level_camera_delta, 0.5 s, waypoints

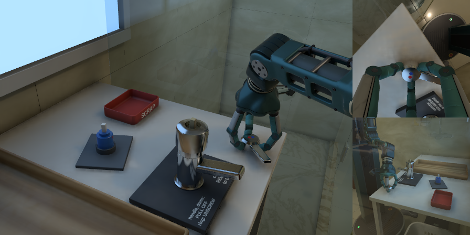R 184 419 603, 0 100 1, -10 1 -100, 37, tips 0 -29 152, 24 14 152, -20 12 152. Base. Camera 434, 2 51 86, 100 -4 0

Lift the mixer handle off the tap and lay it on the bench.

R500501500500500500524t500485500i513507500m484510500 B500500500
